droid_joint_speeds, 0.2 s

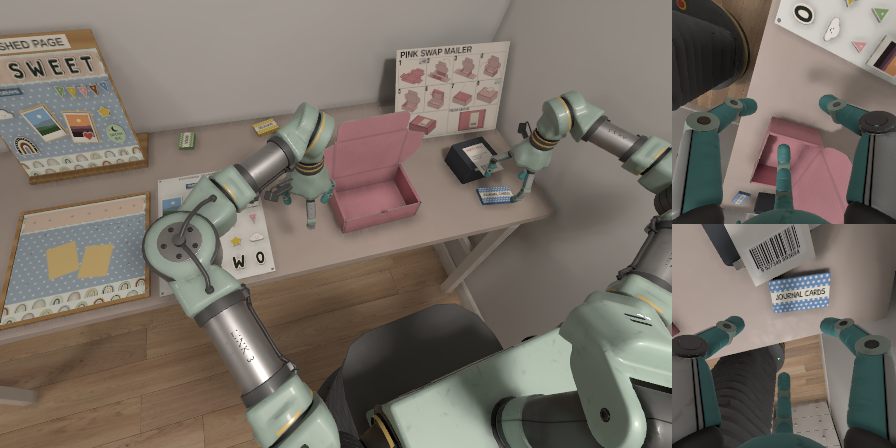R joints 124 66 -125 90 -109 104 -52, 469 -473 123, 0 1 -100, -78 -63 0, 94, tips 0 -58 147, 47 27 147, -47 27 147. L joints 107 22 -95 85 -112 113 73, 534 90 172, 0 0 -100, 68 73 0, 77, tips 0 52 147, 37 -21 147, -39 -22 147. Torso joints 264. Base. Camera 114 231 822, 47 -24 -85, -36 -93 7

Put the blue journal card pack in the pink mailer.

[-0.47, 0.07, 0.23, -0.14, -0.09, -0.25, -1.18, 0.23, 0.000, 0.000, 0.000, 0.000, 0.000, 0.000, 0.000, 0.000, 0.000, 0.00, 0.00, 0.00, -0.01, 0.00, 0.00, -0.01, 0.54, 0.000, -0.031, 0.000, 0.000, -0.002, 0.000, 0.006, 0.003, 0.000, -0.002, 0.000, 0.000, 0.00]
